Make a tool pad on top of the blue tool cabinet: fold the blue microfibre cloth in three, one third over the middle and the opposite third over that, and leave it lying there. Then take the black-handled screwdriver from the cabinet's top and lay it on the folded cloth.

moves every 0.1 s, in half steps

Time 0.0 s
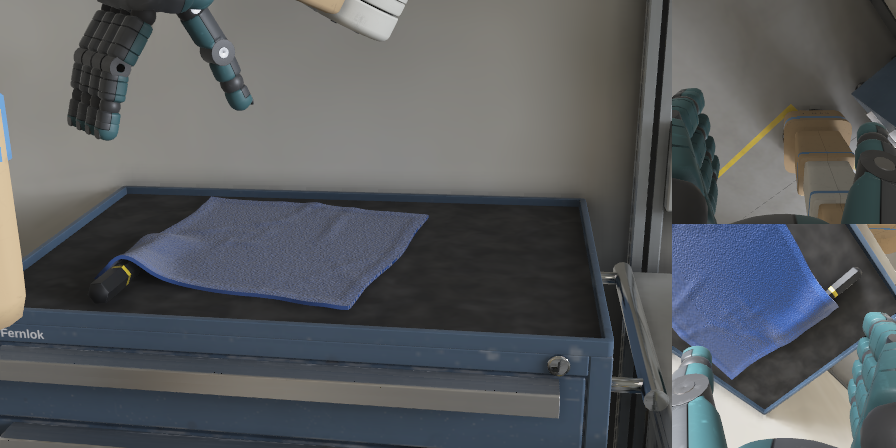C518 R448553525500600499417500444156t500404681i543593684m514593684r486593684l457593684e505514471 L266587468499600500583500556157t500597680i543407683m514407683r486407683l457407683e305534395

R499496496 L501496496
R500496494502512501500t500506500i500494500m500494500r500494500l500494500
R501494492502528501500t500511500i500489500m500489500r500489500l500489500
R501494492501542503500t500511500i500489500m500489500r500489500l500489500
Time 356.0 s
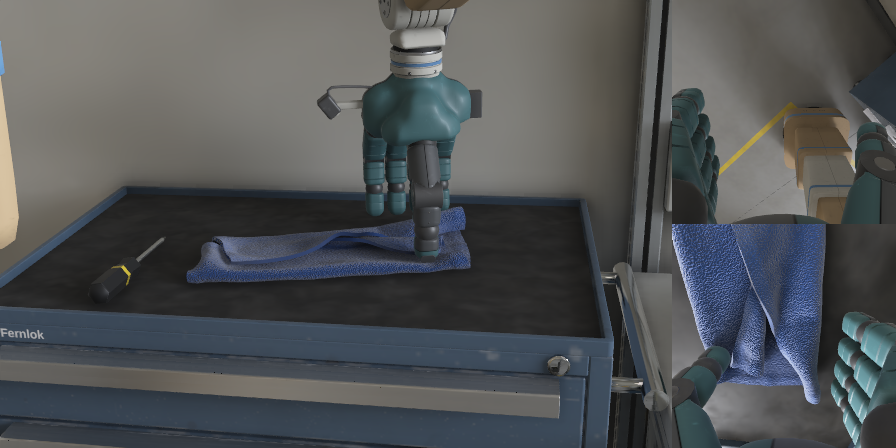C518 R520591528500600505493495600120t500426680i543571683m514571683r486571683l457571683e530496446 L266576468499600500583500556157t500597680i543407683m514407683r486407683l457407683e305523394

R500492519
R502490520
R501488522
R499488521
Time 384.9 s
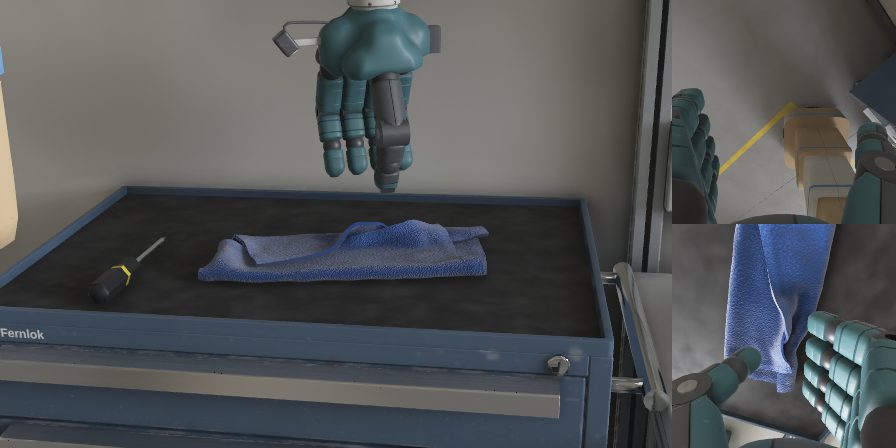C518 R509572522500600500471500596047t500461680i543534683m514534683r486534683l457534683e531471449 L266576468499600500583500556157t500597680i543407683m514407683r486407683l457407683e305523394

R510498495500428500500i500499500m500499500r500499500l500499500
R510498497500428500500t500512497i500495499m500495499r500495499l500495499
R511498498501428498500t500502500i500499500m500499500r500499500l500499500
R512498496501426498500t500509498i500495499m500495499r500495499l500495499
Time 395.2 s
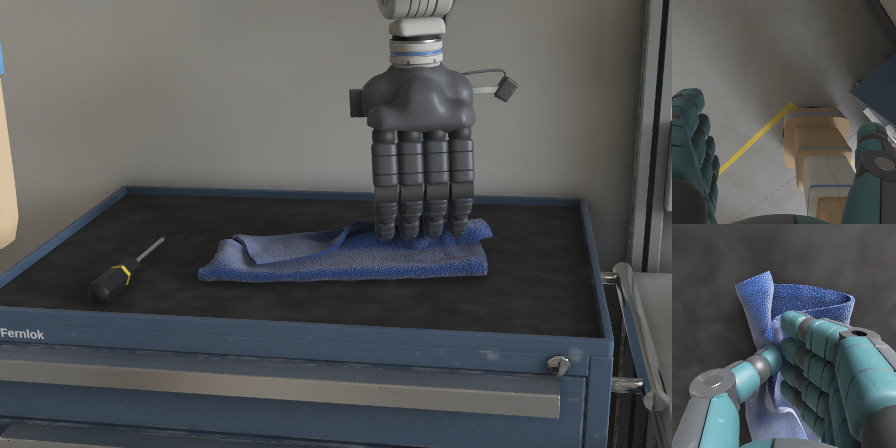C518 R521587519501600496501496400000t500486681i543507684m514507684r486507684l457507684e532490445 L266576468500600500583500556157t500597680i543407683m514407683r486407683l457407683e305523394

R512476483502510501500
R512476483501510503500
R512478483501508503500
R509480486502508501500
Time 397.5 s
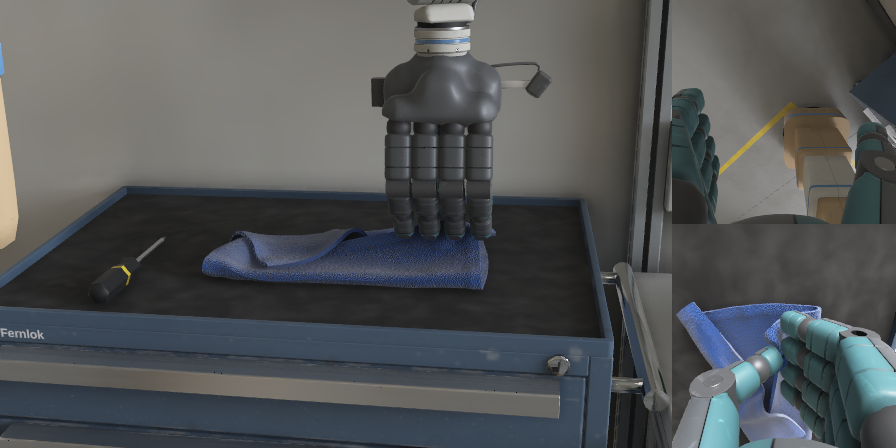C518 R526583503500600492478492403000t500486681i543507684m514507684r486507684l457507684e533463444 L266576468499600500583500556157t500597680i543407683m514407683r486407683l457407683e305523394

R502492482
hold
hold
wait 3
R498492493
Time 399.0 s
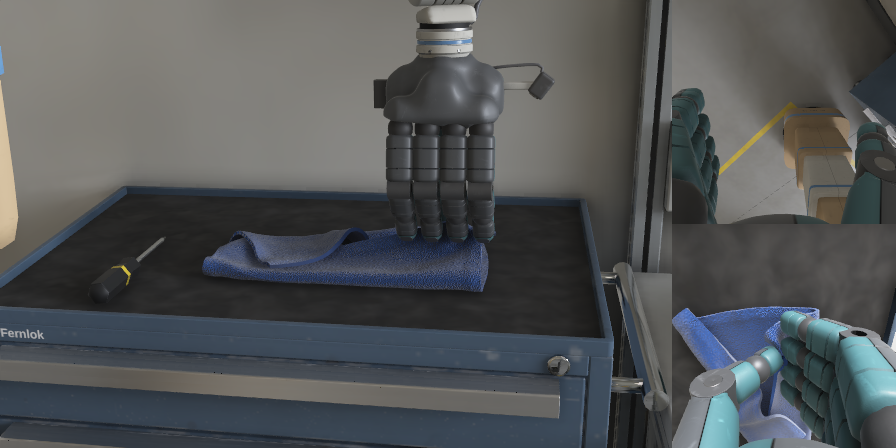C518 R526584503500600492475492403000t500486681i543507684m514507684r486507684l457507684e533463444 L266576468499600500583500556157t500597680i543407683m514407683r486407683l457407683e305523394

R507510511510500501500
R507510511508500501500
R506512508506500500500
R502512505507500498500
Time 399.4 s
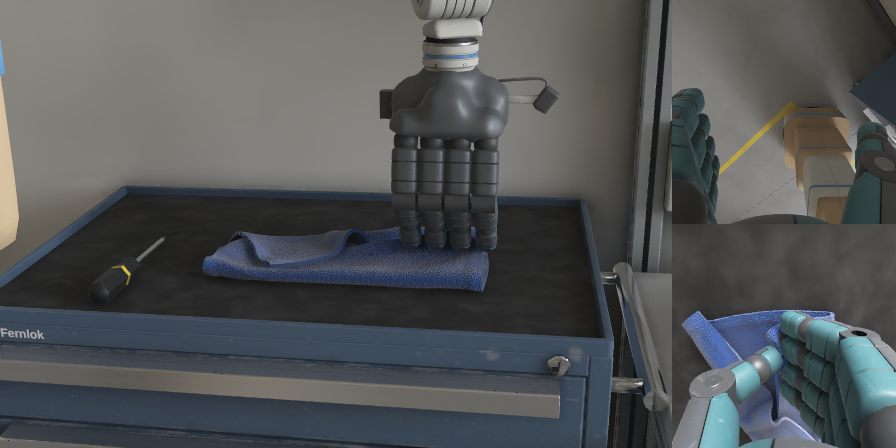C518 R528588506499600497476497403000t500486681i543507684m514507684r486507684l457507684e535470441 L266576468499600500583500556157t500597680i543407683m514407683r486407683l457407683e305523394

R500506500
hold
R499494496500500500500
hold
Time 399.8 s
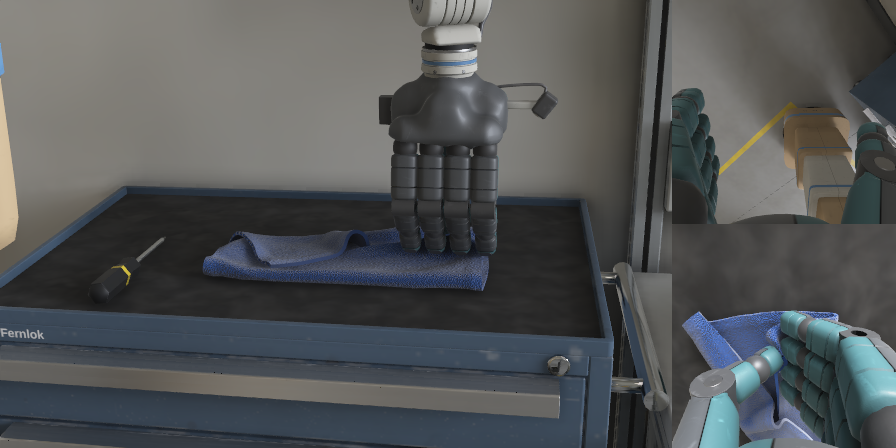C518 R528589507500600499476499403000t500486681i543507684m514507684r486507684l457507684e536473440 L266576468500600500583500556157t500597680i543407683m514407683r486407683l457407683e304523394

hold
hold
R501494498t500530483
R502494501t500519489i500496496m500496496r500496496l500496496
R501494503t500497497i500513499m500513499r500513499l500513499
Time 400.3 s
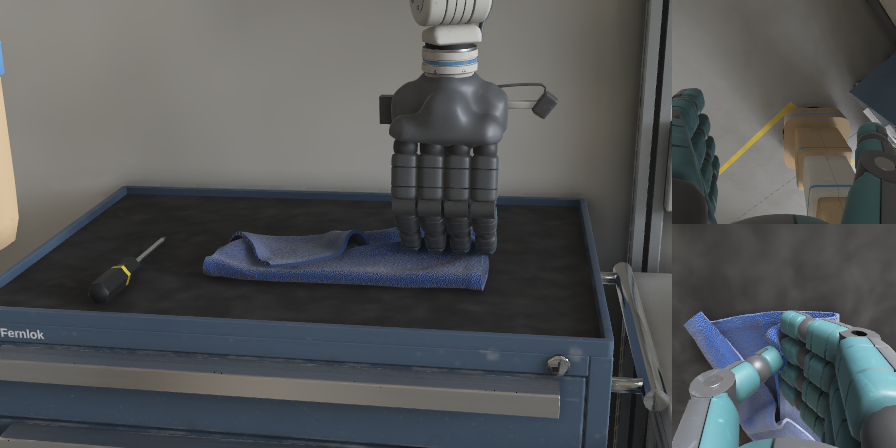C518 R528589507500600498476498403000t500486681i543507684m514507684r486507684l457507684e536474440 L266576468499600500583500556157t500597680i543407683m514407683r486407683l457407683e305523394

R502494501t500481499i500516499m500518499r500516499l500516499
R501494503t500476501i500522501m500518500r500524501l500522501
R501494503m500518501
R501494503t500488501i500510501m500511501r500511501l500510501
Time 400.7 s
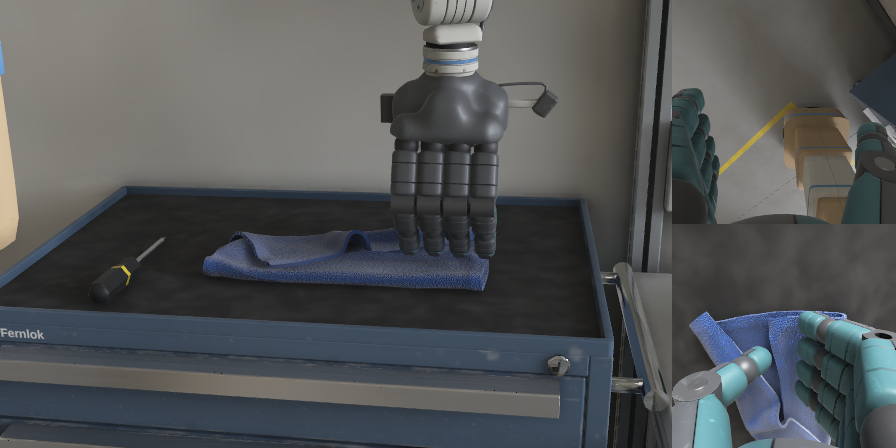C518 R528589509500600498476498403027t500472680i543525683m514525683r486525683l457525683e536476440 L266576468499600500583500556157t500597680i543407683m514407683r486407683l457407683e305523394

R503494503t500495500
R503494503
R501494503m500501500r500501500
R501494503
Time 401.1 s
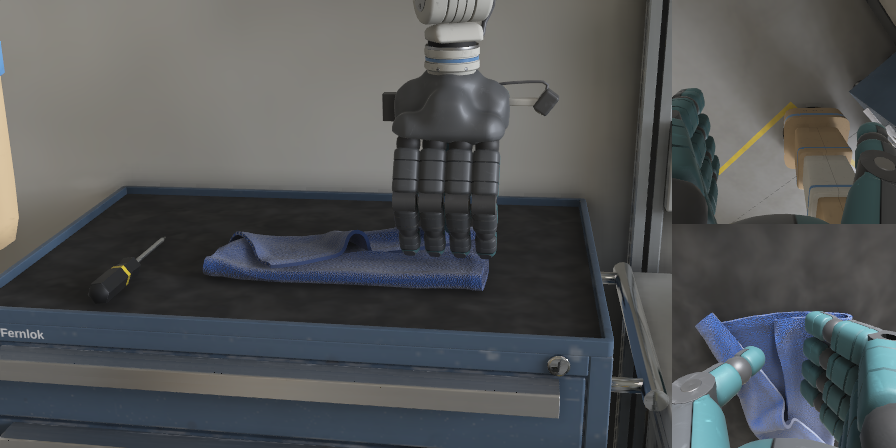C518 R529589511500600498476498403041t500465680i543532684m514532684r486532684l457532684e536478440 L266576468499600500583500556157t500597680i543407683m514407683r486407683l457407683e305523394

R501494503
R501494503
R501494503
R502486505
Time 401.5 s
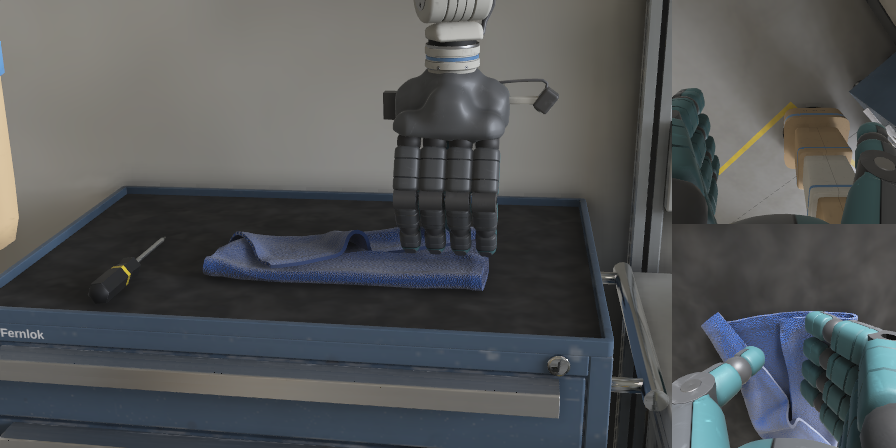C518 R529588512500600498476498403041t500465680i543532684m514532684r486532684l457532684e535480441 L266576468499600500583500556157t500597680i543407683m514407683r486407683l457407683e304523394

R502478505
R502466505
R501458503
R501452498
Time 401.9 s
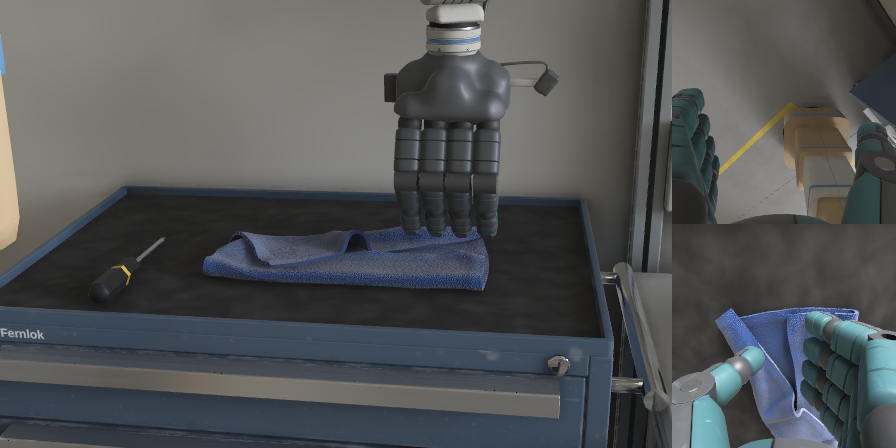C518 R530583514500600499475499403041t500465680i543532684m514532684r486532684l457532684e534473443 L266576468499600500583500556157t500597680i543407683m514407683r486407683l457407683e304523394

R501454496
R500470494
R500486494
hold
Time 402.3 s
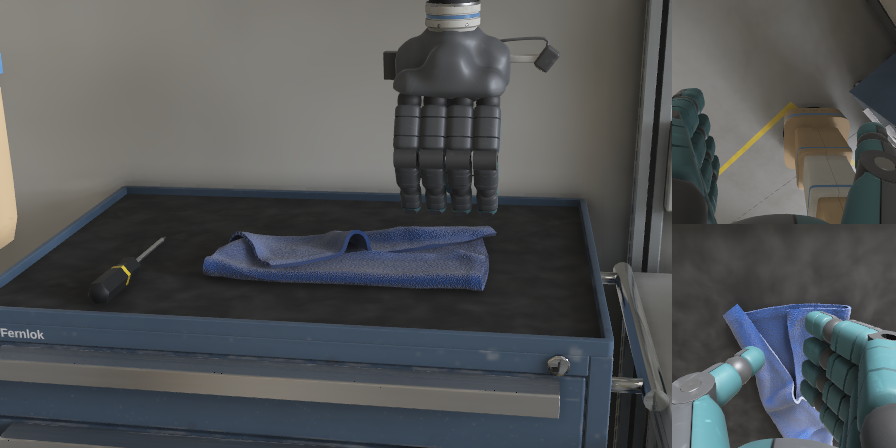C518 R530578515500600498475498403041t500465680i543532684m514532684r486532684l457532684e533465446 L266576468499600500583500556157t500597680i543407683m514407683r486407683l457407683e305523394

hold
R501494496500516500500t500498500i500502500m500502500r500502500l500502500
R503494499500536500500
R504494501500552500500
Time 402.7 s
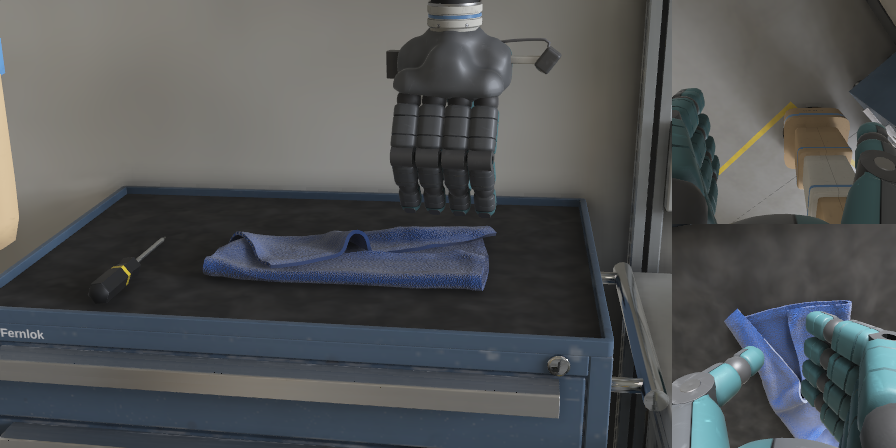C518 R530578515499600498463498407044t500464680i543533684m514533684r486533684l457533684e533467445 L266576468499600500583500556157t500597680i543407683m514407683r486407683l457407683e305523394

R507494505502564501500
R509494505501572503500
R508494507501576503500
R508496507499578502500
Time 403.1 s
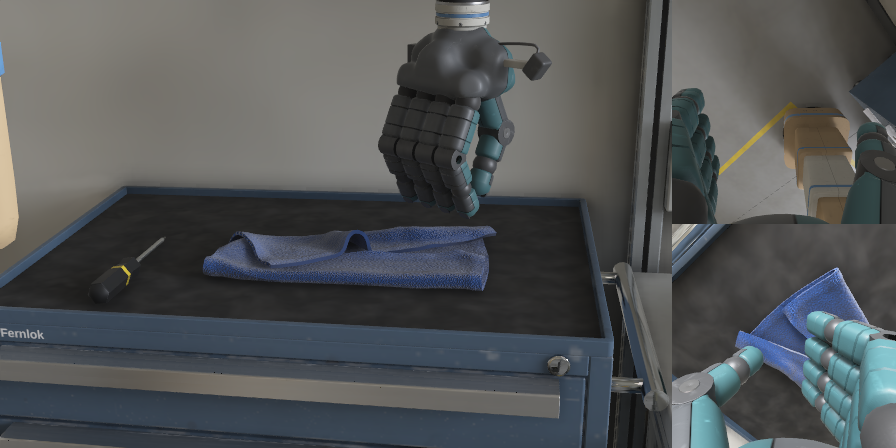C518 R532578518498600499421497439045t500463680i543534684m514534684r486534684l457534684e533471445 L266576468499600500583500556157t500597680i543407683m514407683r486407683l457407683e305523394

R508496507500576500500
R508496507502576501500
R508496507502576501500
R508496507501576503500
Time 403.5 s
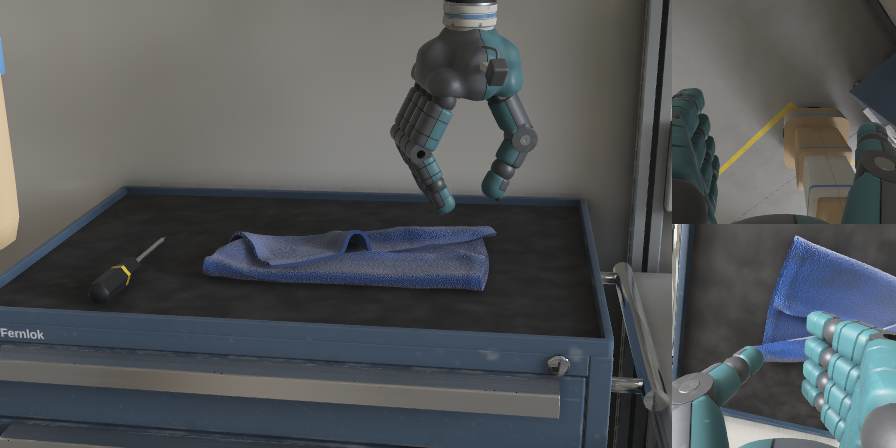C518 R534578521497600500400497494045t500463680i543534684m514534684r486534684l457534684e533476445 L266576468499600500583500556157t500597680i543407683m514407683r486407683l457407683e304523394

R508496507501576503500
R508496507502576501500
R508496507502576501500
R508496507502576501500
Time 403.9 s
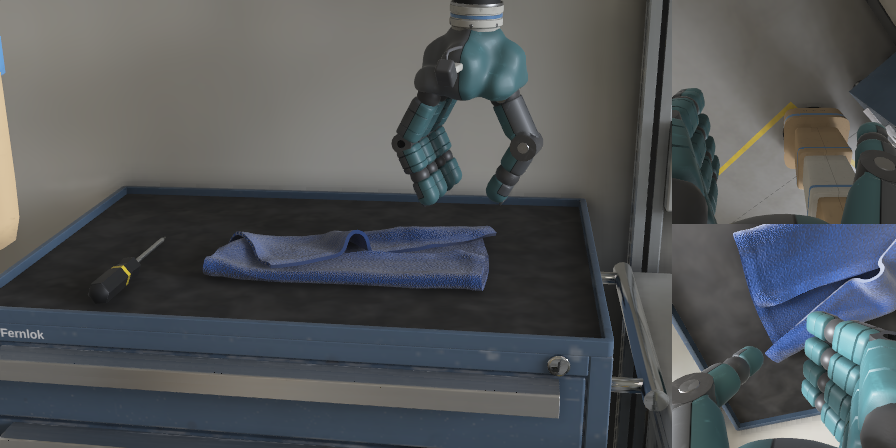C518 R536579524496600502414496550045t500463680i543534684m514534684r486534684l457534684e533479445 L266576468499600500583500556157t500597680i543407683m514407683r486407683l457407683e304523394

R508496507502576501500
R506498508504576501500
R506502506504572501500
R507506505502562501500
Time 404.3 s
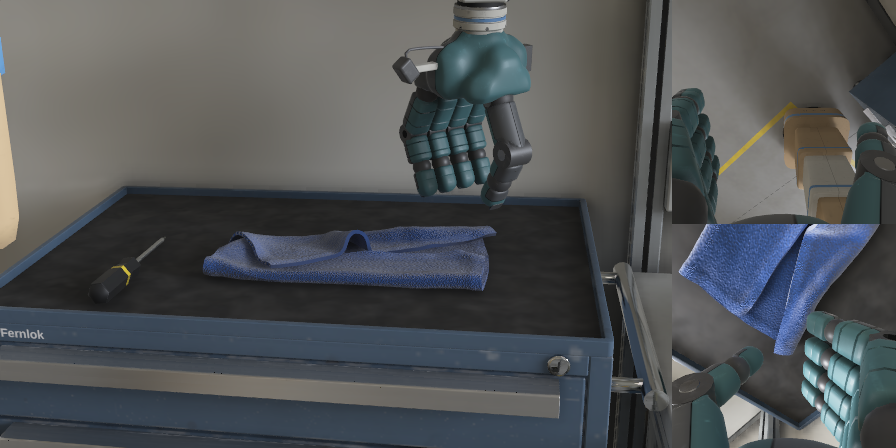C518 R537579527497600504449495586045t500463680i543534684m514534684r486534684l457534684e532482446 L266576468499600500583500556157t500597680i543407683m514407683r486407683l457407683e304523394

R505512504502548501500
R500524500502528501500
R499530496
R498518495
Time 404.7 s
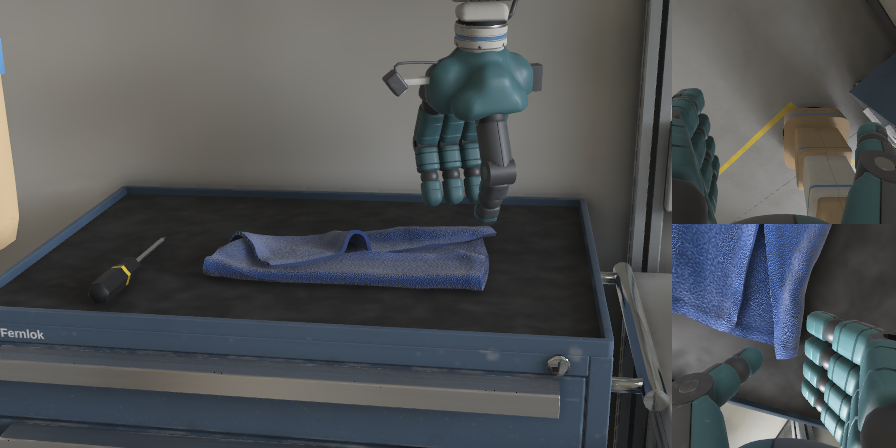C518 R538585528498600505478495597045t500463680i543534684m514534684r486534684l457534684e531490446 L266576468499600500583500556157t500597680i543407683m514407683r486407683l457407683e304523394

R500502494501500498500
hold
hold
R501506498
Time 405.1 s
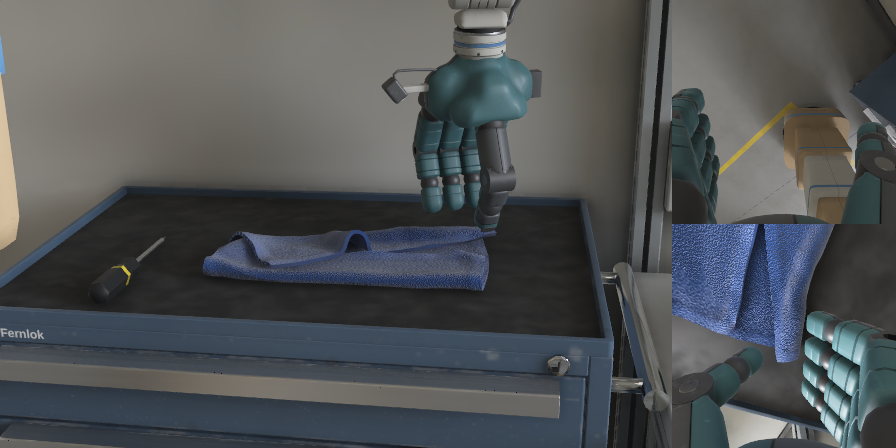C518 R538586528499600505478495597045t500463680i543534684m514534684r486534684l457534684e531490446 L266576468499600500583500556157t500597680i543407683m514407683r486407683l457407683e304523394

R500520500
R498526499
R498522499
R499510497
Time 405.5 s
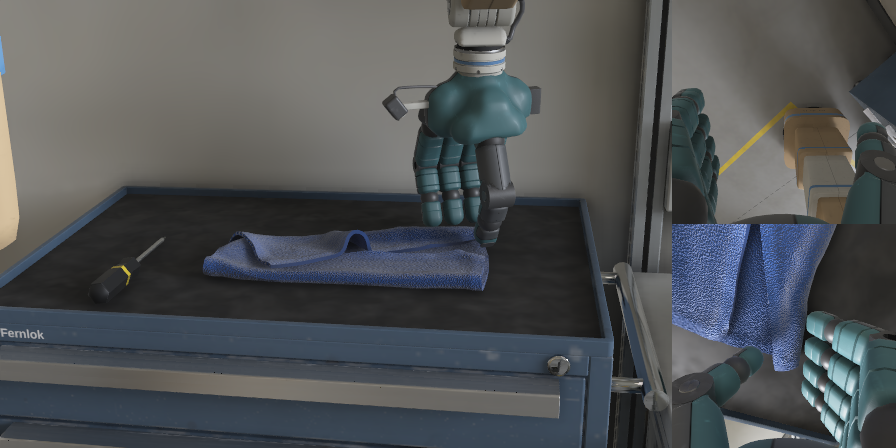C518 R538592529499600505478495597045t500463680i543534684m514534684r486534684l457534684e529497447 L266576468499600500583500556157t500597680i543407683m514407683r486407683l457407683e305523394

hold
R500494494
hold
hold
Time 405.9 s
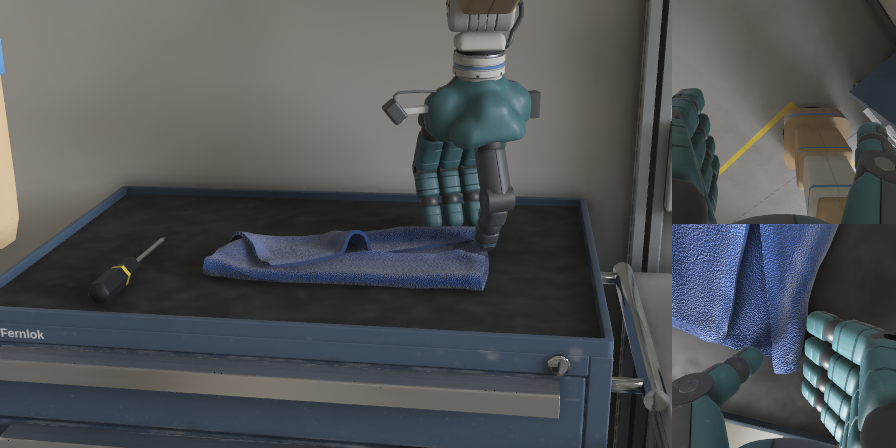C518 R538593529499600505477495597045t500463680i543534684m514534684r486534684l457534684e528497447 L266576468499600500583500556157t500597680i543407683m514407683r486407683l457407683e304523394

hold
R499496497
R499496497
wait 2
R499496497t500502500i500496500m500496500r500496500l500496500
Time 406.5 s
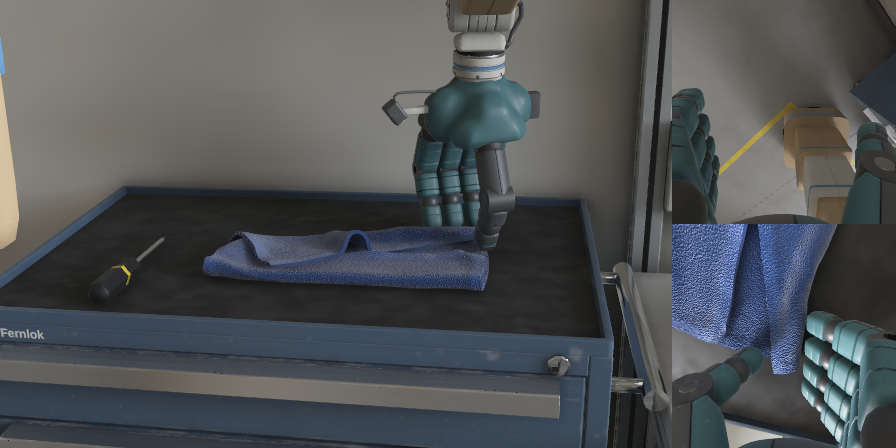C518 R538593529499600505478495597045t500463680i543534684m514534684r486534684l457534684e528498447 L266576468499600500583500556157t500597680i543407683m514407683r486407683l457407683e304523394

R497496501t500508500i500494500m500494500r500494500l500494500
R497494503t500511500
R497494501t500505500i500494500m500494500r500494500l500494500
R498496499t500505500i500494500m500494500r500494500l500494500
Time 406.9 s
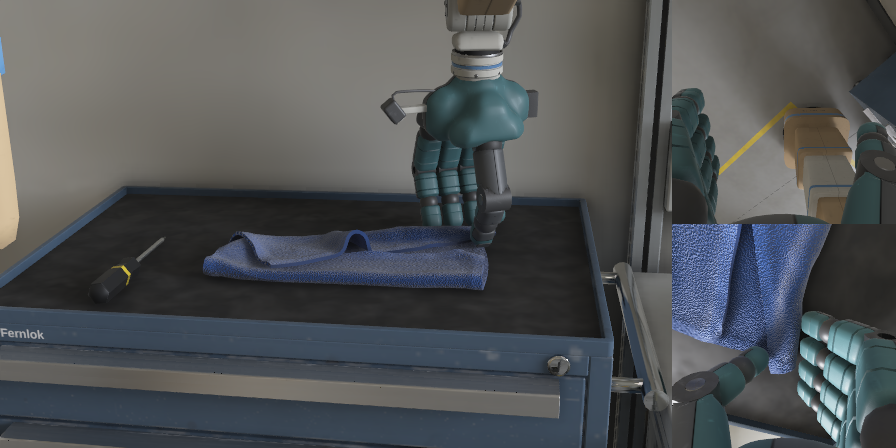C518 R538593531499600505477495597032t500470680i543528684m514528684r486528684l457528684e527499448 L266576468499600500583500556157t500597680i543407683m514407683r486407683l457407683e304523394

R497496501t500505499i500497499m500497499r500497499l500497499
R497494501t500516495i500493498m500493498r500493498l500493498
R497494501t500526489i500489496m500489496r500489496l500489496
Rt500522491
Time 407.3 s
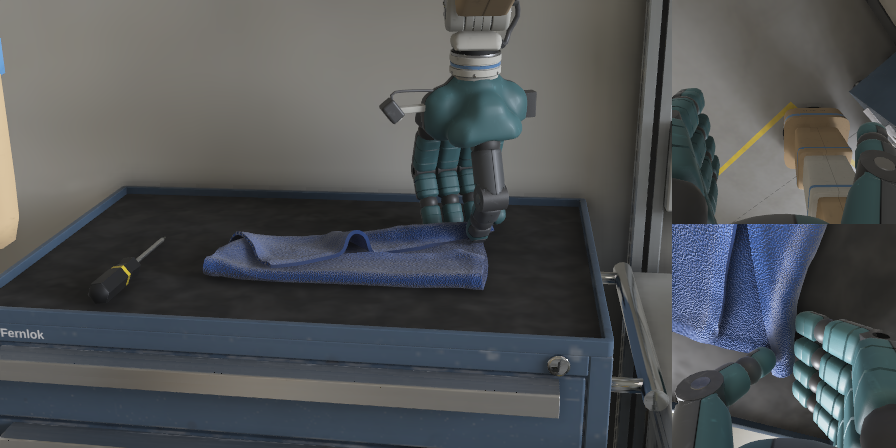C518 R537593532499600505477495597013t500481677i543520682m514520682r486520682l457520682e526500449 L266576468499600500583500556157t500597680i543407683m514407683r486407683l457407683e304523394

Rt500513496i500494499m500494499r500494499l500494499
Rt500501502i500499501m500499501r500499501l500499501
Rt500496503i500500501m500500501r500500501l500500501
Rt500495504i500500501m500500501r500500501l500500501
Rt500494503
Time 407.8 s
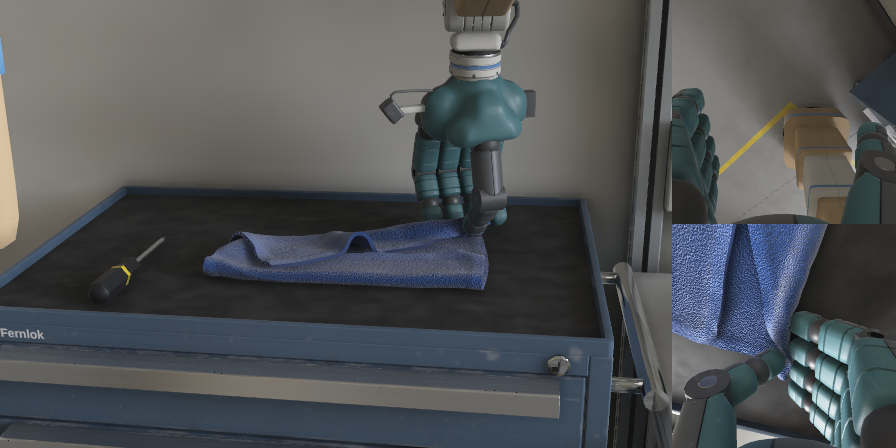C518 R537593532499600505477495597004t500487676i543517682m514517682r486517682l457517682e526500449 L266576468499600500583500556157t500597680i543407683m514407683r486407683l457407683e304523394

Rt500495503i500501501m500501501r500500501l500501501
Rt500496502i500500501m500500501l500500501
Rt500496502
R499494496
hold
Rt500500501
R499494497t500508497i500496499m500496499r500496499l500496499
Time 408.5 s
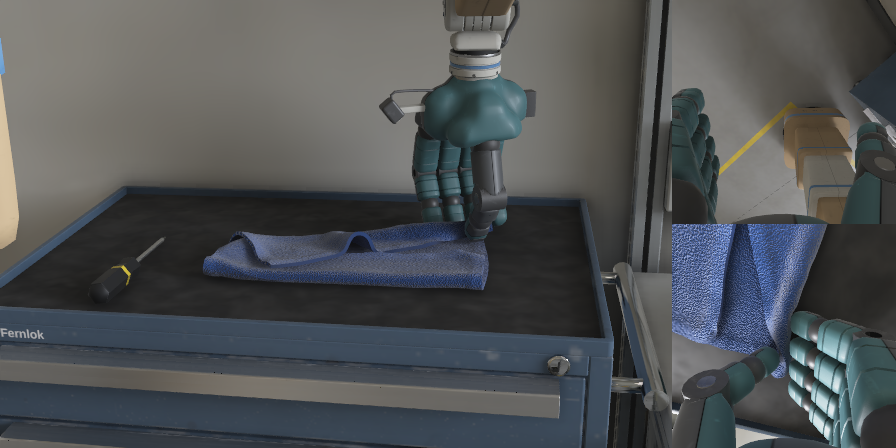C518 R537593532499600505477495597010t500481680i543517683m514517683r486517683l457517683e526500449 L266576468499600500583500556157t500597680i543407683m514407683r486407683l457407683e304523394

R498494499t500518492i500492497m500492497r500492497l500492497
R498496499t500526486i500488495m500488495r500488495l500488495
R498496499t500522488i500489496m500489496r500489496l500489496
R498494499t500520490
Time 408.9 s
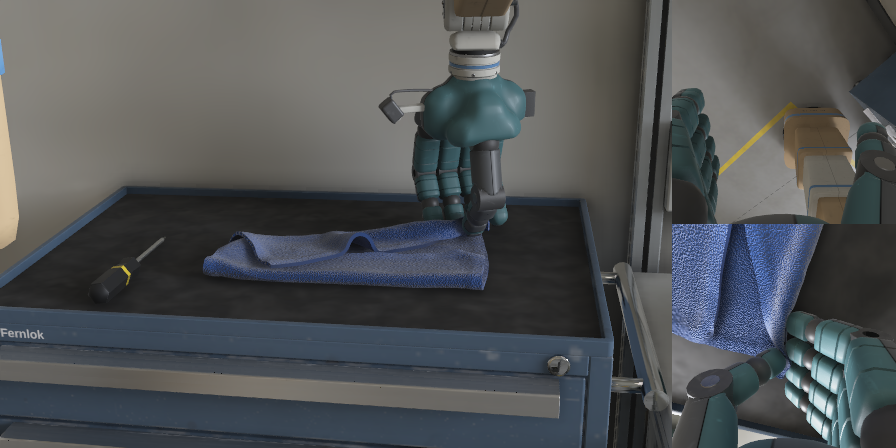C518 R537593533499600505478495597000t500488677i543513682m514513682r486513682l457513682e525500450 L266576468499600500583500556157t500597680i543407683m514407683r486407683l457407683e304523394

R498494499l500491497
hold
hold
hold
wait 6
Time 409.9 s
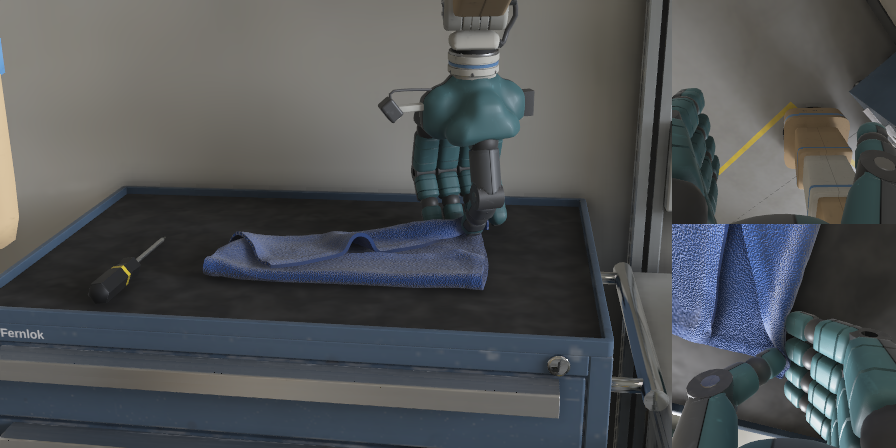C518 R537593533499600505477495597000t500488677i543512682m514512682r486512682l457512682e525501451 L266576468499600500583500556157t500597680i543407683m514407683r486407683l457407683e304523394

R499484491500504500500
R497476484500506500500
R496472480500508500500
R497474478498508499500
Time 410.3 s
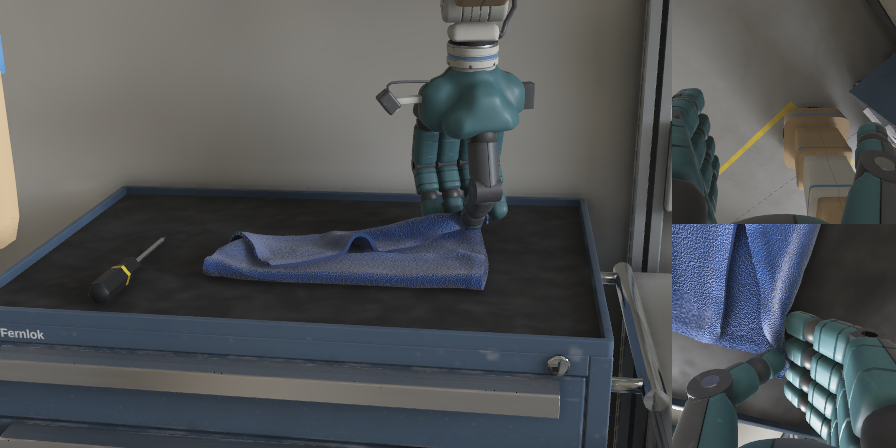C518 R536590531499600505481495598000t500488677i543512682m514512682r486512682l457512682e528496448 L266576468500600500583500556157t500597680i543407683m514407683r486407683l457407683e304523394

R498474480498508499500
R497478484499506502500
R498484489500504500500
hold
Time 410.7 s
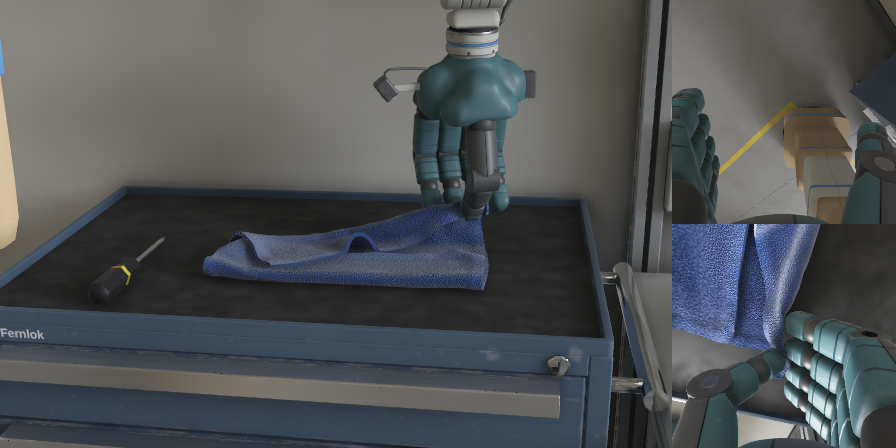C518 R536586528500600504486496599000t500488677i543512682m514512682r486512682l457512682e530491447 L266576468500600500583500556157t500597680i543407683m514407683r486407683l457407683e304523394

R499494496
hold
R500494494
R499490485500504500500
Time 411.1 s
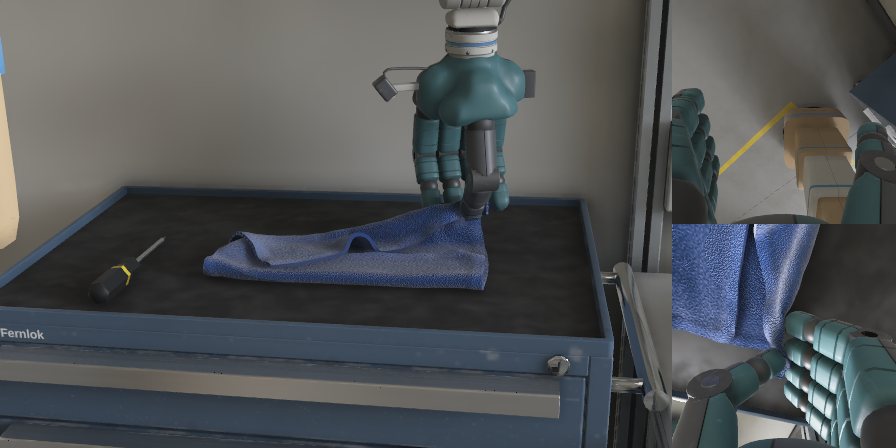C518 R536586528500600504486496599000t500488677i543512682m514512682r486512682l457512682e530491447 L266576468499600500583500556157t500597680i543407683m514407683r486407683l457407683e304523394

R496488475500508500500
R495486471499510502500
R495486471497510501500
R495488471498508499500
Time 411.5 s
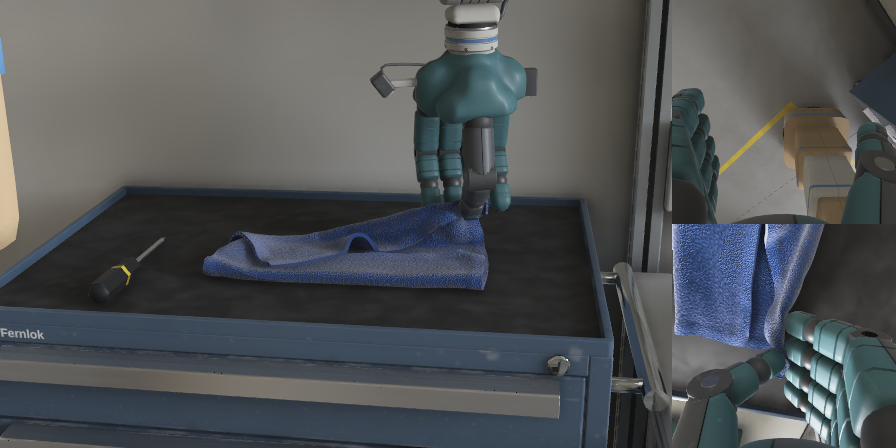C518 R535585523500600503493497600000t500488677i543512682m514512682r486512682l457512682e533485444 L266576468500600500583500556157t500597680i543407683m514407683r486407683l457407683e304523394

R495488473500508500500
R496488473499508502500
R496488475499508502500
R498490482
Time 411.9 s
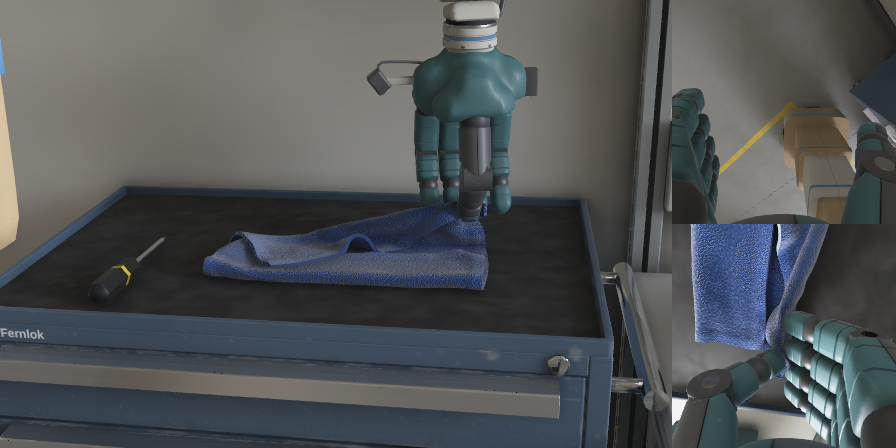C518 R534583519500600502499498600000t500488677i543512682m514512682r486512682l457512682e534477443 L266576468500600500583500556157t500597680i543407683m514407683r486407683l457407683e304523394

R499492491
hold
hold
R497486490498504499500
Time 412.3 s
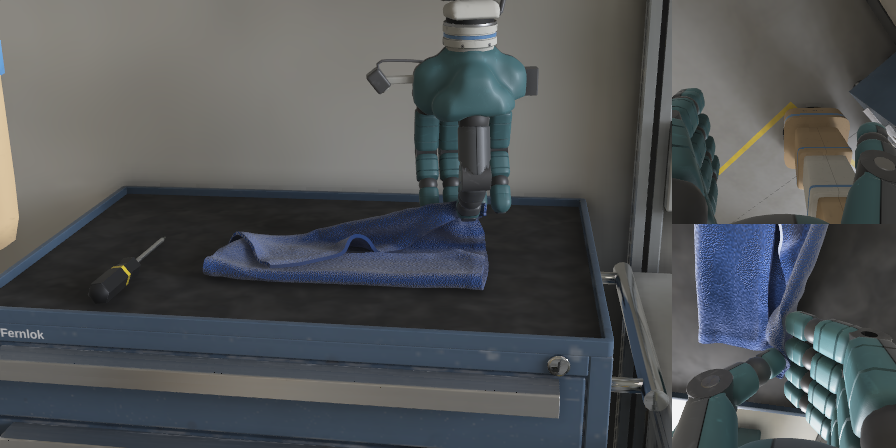C518 R534583518499600502500498600000t500488677i543512682m514512682r486512682l457512682e535477443 L266576468499600500583500556157t500597680i543407683m514407683r486407683l457407683e304523394

R496476486498508499500
R495472484498508499500
R495474484498508499500
R494476485498508499500
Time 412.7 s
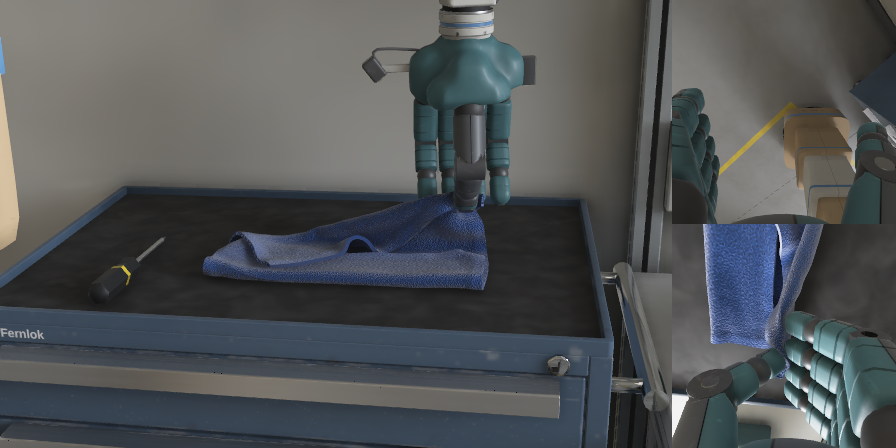C518 R533579516500600500506500600000t500488677i543512682m514512682r486512682l457512682e534469444 L266576468499600500583500556157t500597680i543407683m514407683r486407683l457407683e304523394

R496478488496506501500
R498480489494506500500
R498484489496506501500 L501496496
R498486489
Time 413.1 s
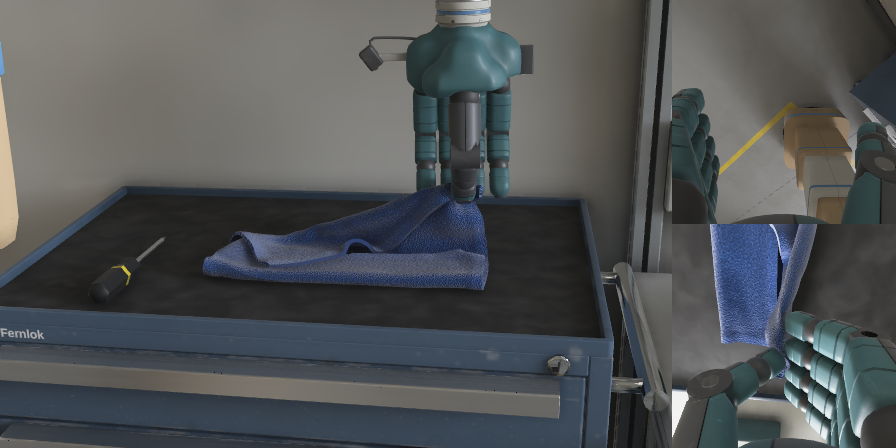C518 R533577515500600497510503599000t500488677i543512682m514512682r486512682l457512682e533466445 L266576468499600500583500556157t500597680i543407683m514407683r486407683l457407683e305523394

R499490491
hold
hold
hold
hold
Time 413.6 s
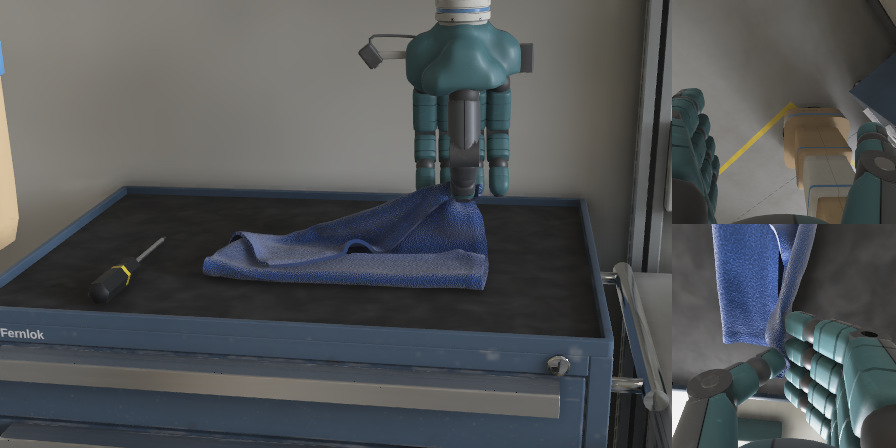C518 R532576515500600496511504599000t500488677i543512682m514512682r486512682l457512682e533465446 L266576468499600500583500556157t500597680i543407683m514407683r486407683l457407683e304523394

R499492491
R499490489
hold
R501492492500500500500
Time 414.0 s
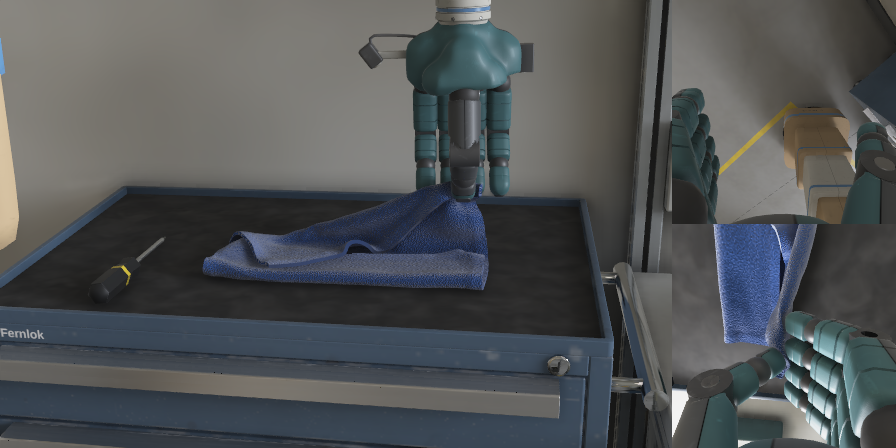C518 R532576514500600496511504599000t500488677i543512682m514512682r486512682l457512682e532464446 L266576468499600500583500556157t500597680i543407683m514407683r486407683l457407683e305523394

hold
hold
hold
R496494482496502501500
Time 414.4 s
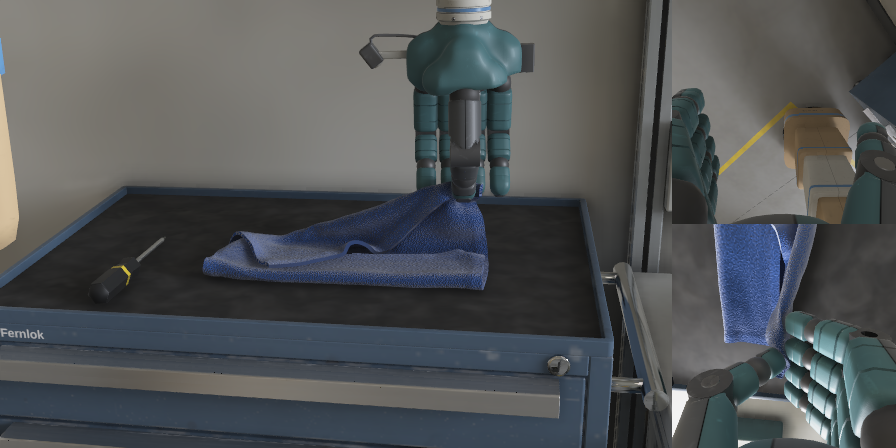C518 R533576514500600496511504599000t500488677i543512682m514512682r486512682l457512682e532464446 L266576468499600500583500556157t500597680i543407683m514407683r486407683l457407683e305523394

R491496470491504501500
R492500463491506501500
R492502461491508501500
R493502464493506502500
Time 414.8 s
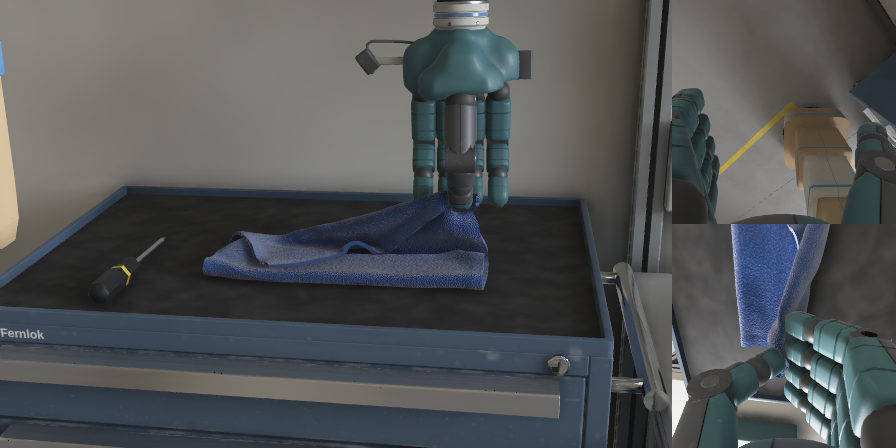C518 R531577509499600490514510599000t500488677i543512682m514512682r486512682l457512682e533465445 L266576468499600500583500556157t500597680i543407683m514407683r486407683l457407683e305523394

R493504466493506502500
R493506466
R492506468496504501500
R497500478
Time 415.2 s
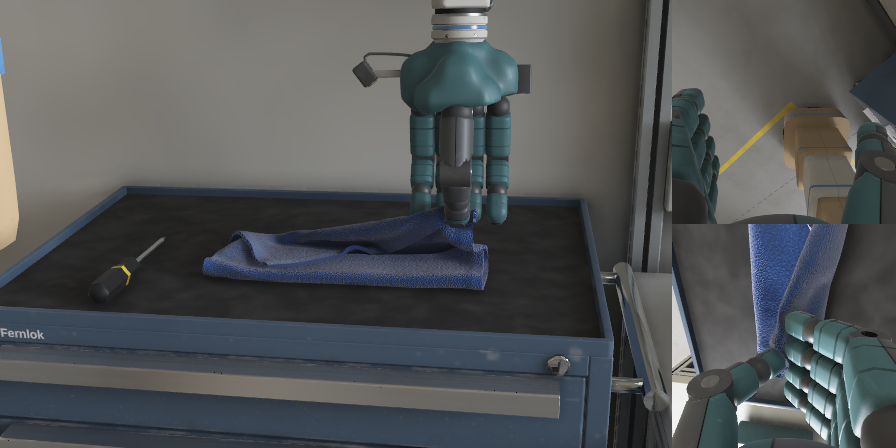C518 R529580502498599485518515597000t500488677i543512682m514512682r486512682l457512682e533465444 L266576468499600500583500556157t500597680i543407683m514407683r486407683l457407683e305523394

hold
hold
hold
R501500498
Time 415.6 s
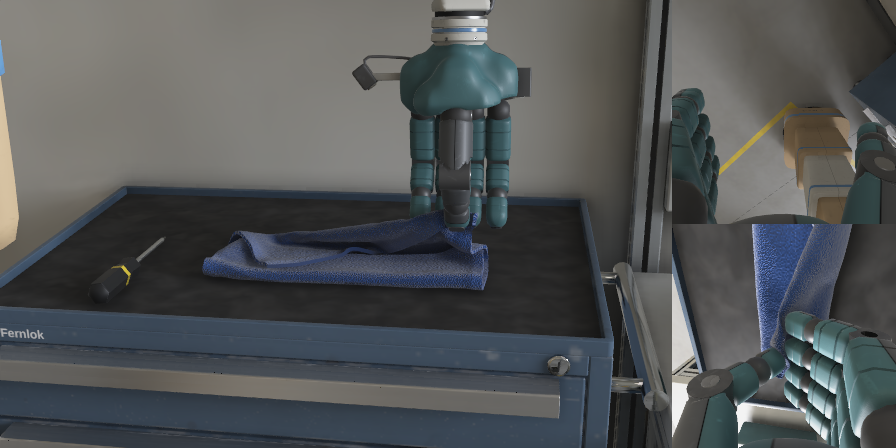C518 R529581502498599485519516597000t500488677i543512682m514512682r486512682l457512682e533465444 L266576468499600500583500556157t500597680i543407683m514407683r486407683l457407683e305523394

R501508503
R501514503499502502500
R501514503
R501512503
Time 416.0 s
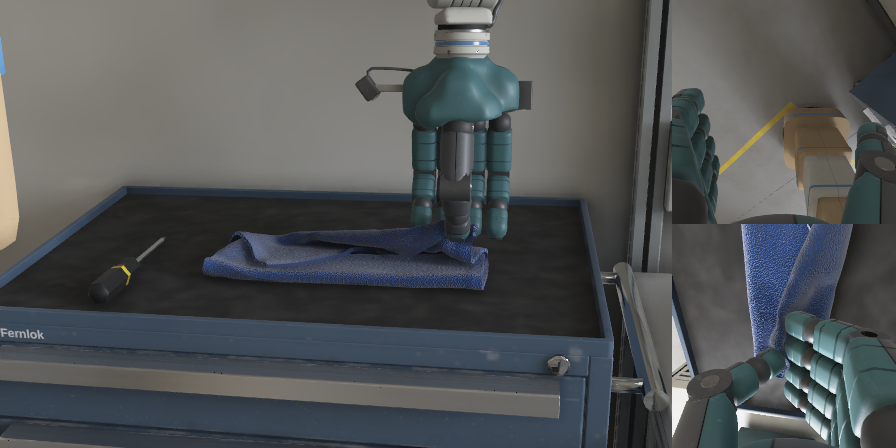C518 R530585504496599484519516597000t500488677i543512682m514512682r486512682l457512682e535475442 L266576468499600500583500556157t500597680i543407683m514407683r486407683l457407683e305523394

R501510503
R500504500
R499498496
hold
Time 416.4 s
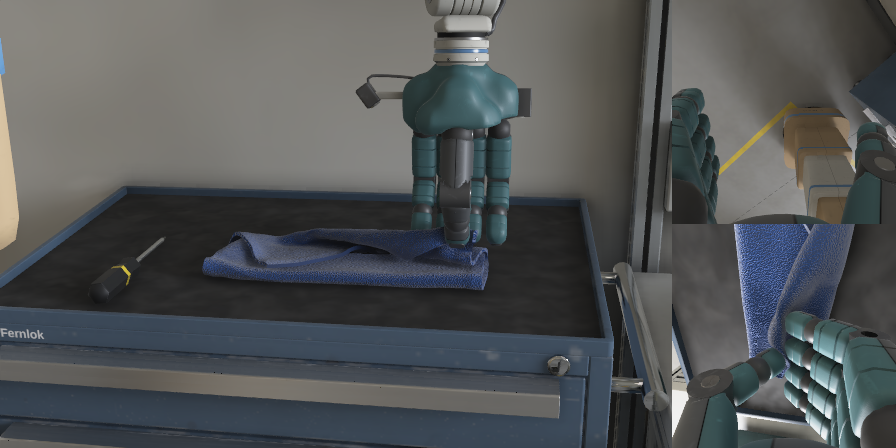C518 R530586504497599484519516597000t500488677i543512682m514512682r486512682l457512682e535480441 L266576468500600500583500556157t500597680i543407683m514407683r486407683l457407683e304523394

hold
hold
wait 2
R501496498
hold
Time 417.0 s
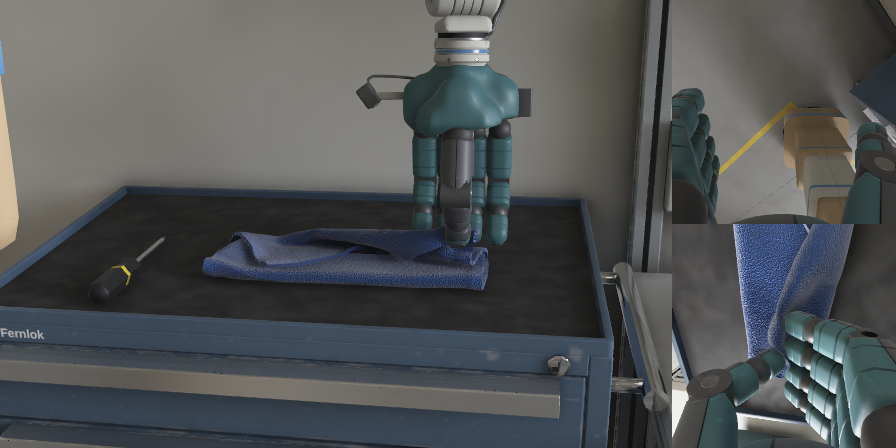C518 R530586505497599484519516597000t500488677i543512682m514512682r486512682l457512682e535480441 L266576468499600500583500556157t500597680i543407683m514407683r486407683l457407683e304523394

hold
hold
R498494493t500517492i500494498m500494498r500494498l500494498
R497494490t500501498i500504500m500504500r500504500l500505500
R498494489t500483502i500516501m500516501r500516501l500516501
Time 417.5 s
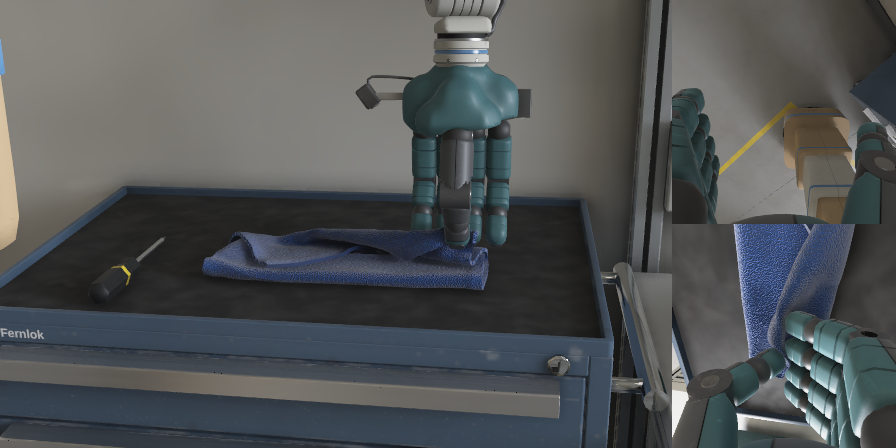C518 R530587504497599484519516597000t500488677i543513682m514513682r486513682l457513682e535480441 L266576468499600500583500556157t500597680i543407683m514407683r486407683l457407683e305523394

R500494487t500477503i500519501m500519501r500519501l500519501
R499494489t500475503i500516501m500518501r500518501l500516501
R497494490t500484502m500509501r500509501
R498494489t500492501
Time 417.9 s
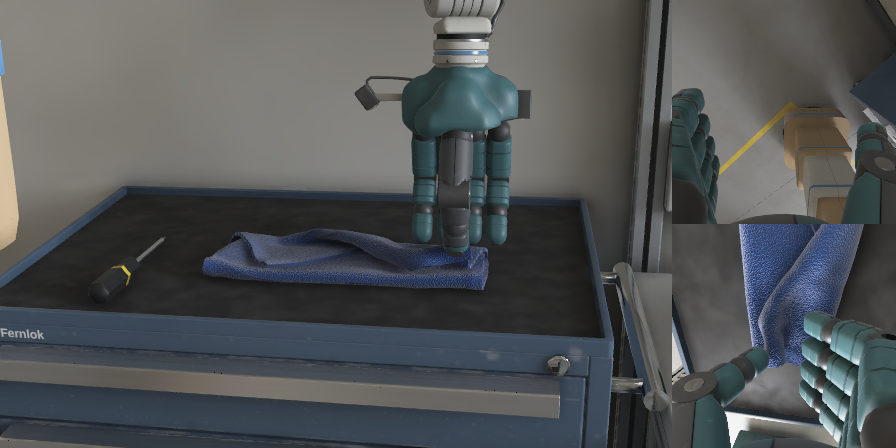C518 R529587503497599484519516597038t500467680i543532683m514532683r486532683l457532683e535478441 L266576468499600500583500556157t500597680i543407683m514407683r486407683l457407683e305523394

R499494489
R499494489
R498494489
R498494489
